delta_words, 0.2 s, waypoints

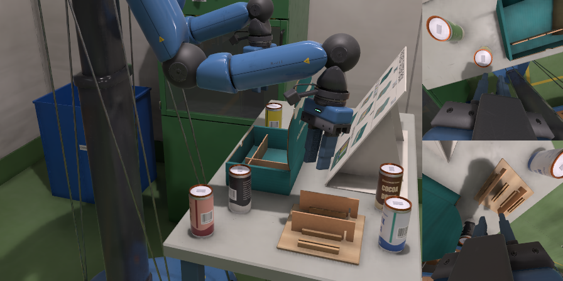R 209 449 866, -16 98 -12, 48 -3 -88, 30. L 133 435 1313, 1 100 -6, -74 -3 -67, 22. Base. Camera 1447, -1 42 91, 100 2 0

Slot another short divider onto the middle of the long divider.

R right 11 down 8 cw 9 tipleft 1 L right 0 B500500500
